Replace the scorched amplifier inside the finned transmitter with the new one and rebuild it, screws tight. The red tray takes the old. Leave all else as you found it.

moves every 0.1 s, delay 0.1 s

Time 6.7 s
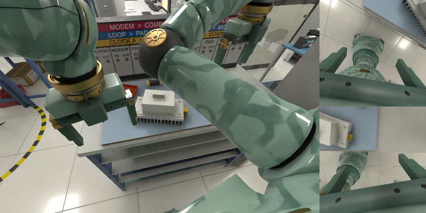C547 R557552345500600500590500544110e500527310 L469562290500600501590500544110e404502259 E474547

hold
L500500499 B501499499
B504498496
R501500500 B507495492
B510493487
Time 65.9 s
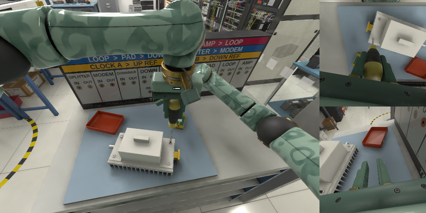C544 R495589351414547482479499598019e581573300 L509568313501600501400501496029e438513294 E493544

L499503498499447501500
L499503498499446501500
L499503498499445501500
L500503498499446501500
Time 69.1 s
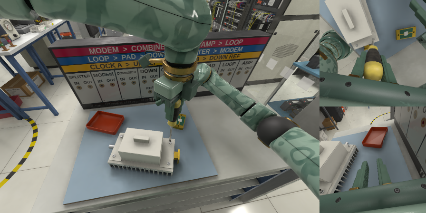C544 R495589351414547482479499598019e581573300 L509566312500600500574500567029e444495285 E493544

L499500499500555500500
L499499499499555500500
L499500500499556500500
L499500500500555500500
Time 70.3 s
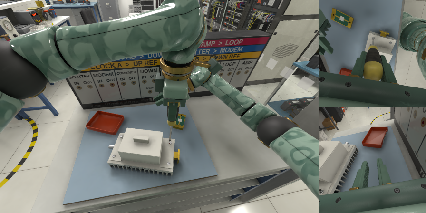C544 R495589351414547482479499598019e581573300 L507566312500600500480500402029e438525297 E493544

L500499500500555500500
L501500500500556500500e505511501
L501500500500555500500e502504500
L500499499500555500500e501501500
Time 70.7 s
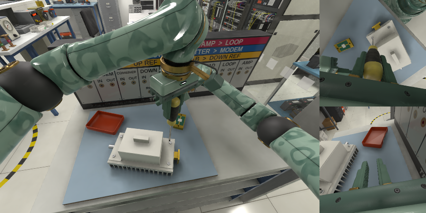C544 R495589351414547482479499598019e581573300 L508566313499600500414499449029e440533298 E493544

L500499499500556499500e500500500
L501500499500556499500e500500500
L500500499500555500500e500500500
L500500499500555500500e501501500
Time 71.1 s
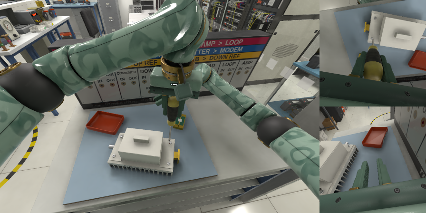C544 R495589351414547482479499598019e581573300 L508566313500600500405500530029e441533298 E493544

L500499499500556500500e500500500
L500499499499556500500e500498500
L500499498499556500500e499499500
L500499499500555499500e500502500
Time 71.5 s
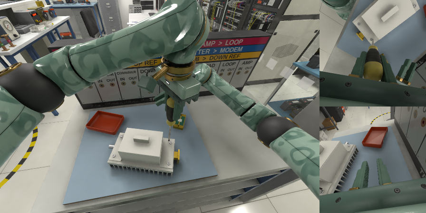C544 R495589351414547482479499598019e581573300 L508566313499600500458500591029e441533298 E493544

L500499499500552499500
L499499499500533500500
L500500499500512500500
hold
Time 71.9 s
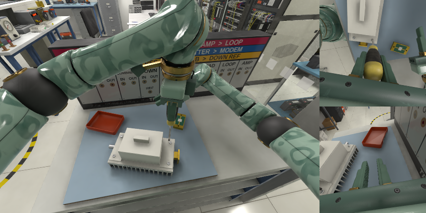C544 R495590351414547482479499598019e581573300 L508566313500600500526500597029e441536298 E493544

hold
L502500498
L504501497499500500500
L504502497
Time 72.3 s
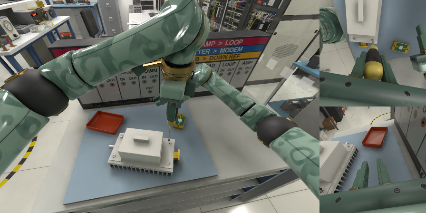C544 R495590351414547482479499598019e581573300 L508566312500600500527500596029e442536298 E493544

L502503498
L500504499501498500500
L499503499501495500500
L499502499500491500500
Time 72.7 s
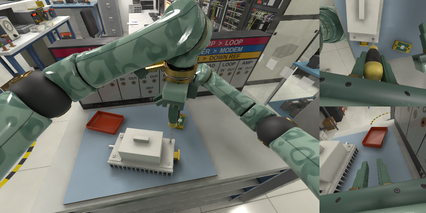C544 R495590351414547482479499598019e581573300 L509568312500600500526500596029e442537298 E493544

L500501500499484500500
L500501500499468501500
L500501499499453501500
L500501499500446501500
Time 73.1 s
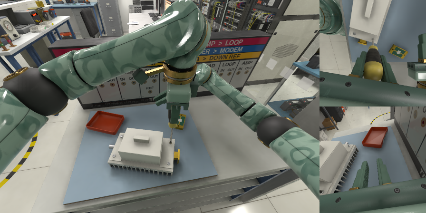C544 R495590351414547482479499598019e581573300 L509568312500600500499500600029e441534298 E493544

L499501499499444501500
L499501499499444501500
L499501499499444501500
L499501499499446501500
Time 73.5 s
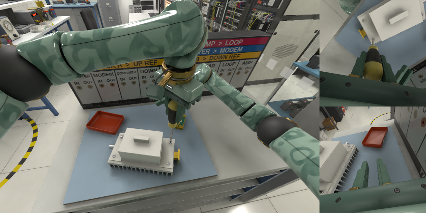C544 R495590351414547482479499598019e581573300 L509568312501600501433500574029e439524297 E493544

L499502499498446501500
L499502498498445501500
L499502498499444501500
L500502498498444501500
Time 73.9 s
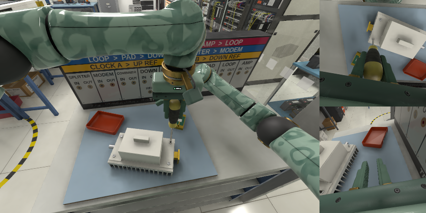C544 R495590351414547482479499598019e581573300 L509568312501600501400501502029e438513294 E493544

L500502498498445501500
L500502497499445501500e507476489
L500502497499445501500
L500502498499445501500
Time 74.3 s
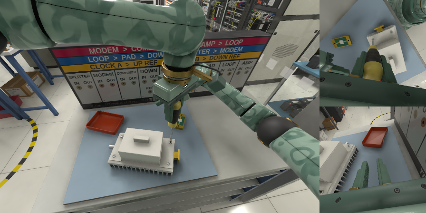C544 R495590351414547482479499598019e581573300 L509568312500600501439501421029e440503290 E493544

L500502498499445501500e508485491
L500502498499445501500e503494496
L500502498499445500500e502498499
L500502498499445500500e500500500
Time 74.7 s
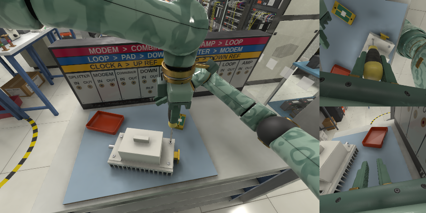C544 R495589351414547482479499598019e581573300 L508568312500600501507501400029e443496286 E493544

L500502497499445501500e500502501
L500502498499445501500e501500500
L500502498499446501500e501500500
L500501498500445501500e500502501
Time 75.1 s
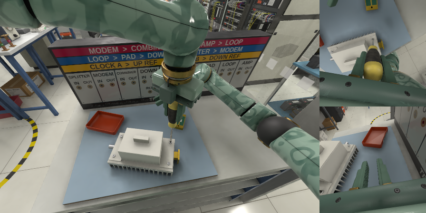C544 R495589351414547482479499598019e580573300 L508568312500600500585500447029e443496286 E493544

L500501498500445501500e501502501
L500501499499445500500e501501501
L500501499499445500500e501501501
L500501499500445501500e504496497
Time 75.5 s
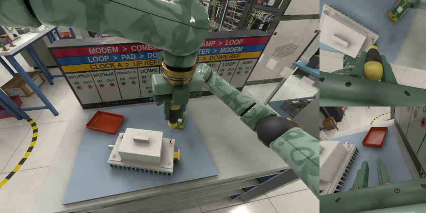C544 R495589351414547482479499598019e581573300 L509568311500600500597500526029e443496286 E493544

L500501499500445501500
L500502499499445501500
L500502499500449501500
L500501499500468501500
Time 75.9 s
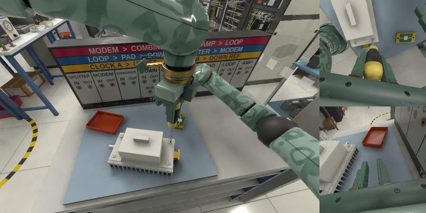C544 R495589351414547482479499598019e581573300 L509568312501600500547500589029e446491282 E493544

L500502499500488501500
hold
hold
L499497499500506501500
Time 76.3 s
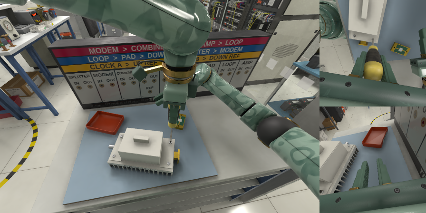C544 R495589351414547482479499598019e581573300 L509568312500600500519500598029e448488280 E493544

L499493499499514501500
L499493499499531500500
L500497498500547499500
L500499499500554499500
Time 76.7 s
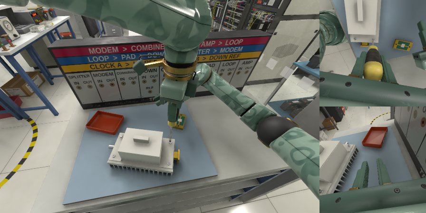C544 R495589351414547482479499598019e581573300 L509566311500600499541501591029e446490281 E493544

L500499500500556500500
L499499500500556500500
L499500499500556499500
L499500499500555499500
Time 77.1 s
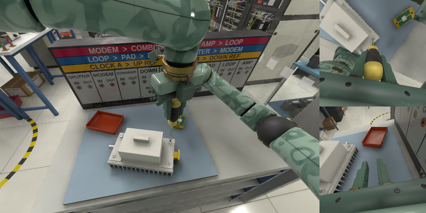C544 R495589351414547482479499598019e581573300 L509565311500600500595500531029e441499288 E493544

L499499500500555500500
L499499500500556500500
L499500500500556500500
L499500500500555500500
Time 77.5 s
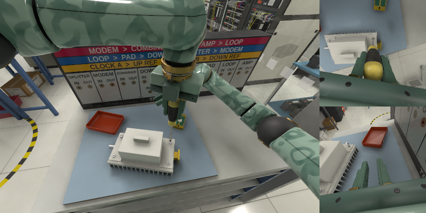C544 R495589351414547482479499598019e581573300 L508565311500600500587500450029e438510293 E493544

L500500499500556499500
L500499500500555499500
L500499500500555500500
L500500500500555500500
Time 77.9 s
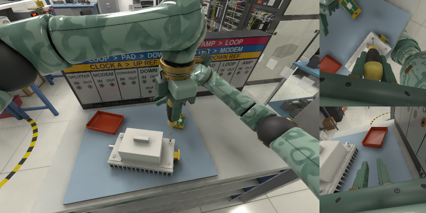C544 R495589351414547482479499598019e581573300 L508565312500600500521500402029e438520296 E493544

L500500500500555500500e505526504
L500499500500556500500
L500500500500556499500
L500500499500555499500e503509501
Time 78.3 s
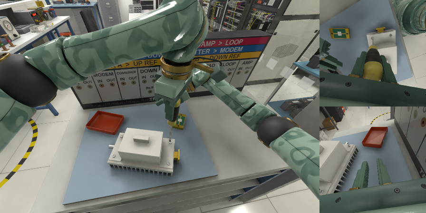C544 R495589351414547482479499598019e581573300 L508565312500600499441499419029e440530297 E493544

L500500499500555500500e501501500
L500499500501555500500e501499500
L500499499500555499500e500500500
L500499499500556499500e500501500
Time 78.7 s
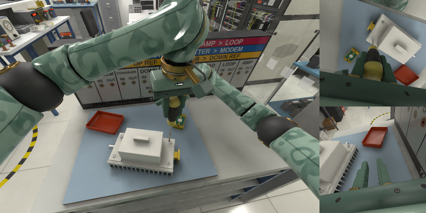C544 R495589351414547482479499598019e581573300 L508566312500600500401499489029e441533298 E493544

L500499499500555499500e500501500
L500500499500556499500e500498500
L500500499500556500500e500498500
L500499499500556500500e500499500
